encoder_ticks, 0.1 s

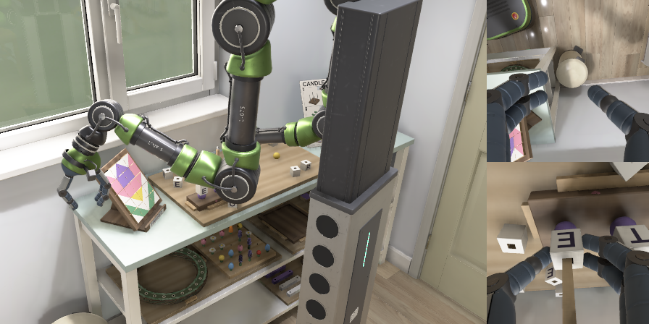R joints -16 -5 79 -45 -80 -44, 458 -215 89, 37 -7 -93, 18 98 0, 27, tips 0 -23 145, 12 21 146, -12 21 146. L joints 31 -5 124 -23 -85 -149, 386 451 338, 0 0 -100, 39 92 0, 43, tips 0 31 145, 12 -30 146, -12 -30 146. Torso joints 823. Base. Camera -581 1053 1075, 54 -68 -49, -78 -63 3
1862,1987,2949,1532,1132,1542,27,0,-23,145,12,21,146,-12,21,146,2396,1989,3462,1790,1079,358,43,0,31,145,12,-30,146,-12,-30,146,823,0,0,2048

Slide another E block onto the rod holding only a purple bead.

1863,1985,2955,1532,1134,1535,28,0,-24,145,12,23,146,-12,23,146,2396,1989,3462,1790,1079,358,43,0,31,146,12,-29,147,-12,-29,147,823,0,0,2048
